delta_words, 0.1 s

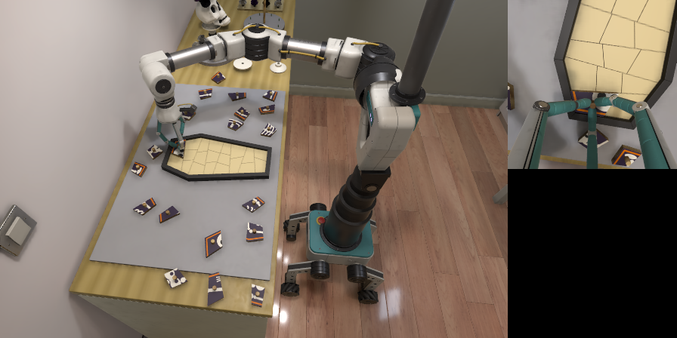R -283 877 762, 0 100 0, -43 0 -90, 6, tips 0 -9 198, 9 5 199, -8 4 198. Base. Camera 920, 0 80 60, 100 1 0

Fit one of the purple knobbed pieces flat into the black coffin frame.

R up 1 away 1 tipaway 0 close 1t500499500i501500501m499500501
